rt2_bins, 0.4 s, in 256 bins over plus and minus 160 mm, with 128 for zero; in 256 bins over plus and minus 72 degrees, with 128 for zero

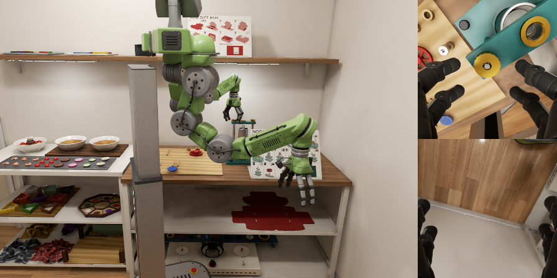R 378 -423 1014, 0 0 -100, 0 100 0, 126, tips 18 -74 147, 18 74 147, -18 74 147, -18 -74 147. L 509 477 1071, 1 1 -100, 58 -81 0, 62, tips 18 39 146, 18 -39 146, -18 -37 147, -18 37 146. Base. Camera -233 -1230 1522, 31 90 -30, 95 -32 1

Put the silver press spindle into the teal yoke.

0 128 128 128 128 128 128 0 128 128 128 128 128 128 128 128 128 128 128 128 126 129 141 128 128 128 129 128 128 128 128 128 128 128 128 128 128 129 128 128 128 128
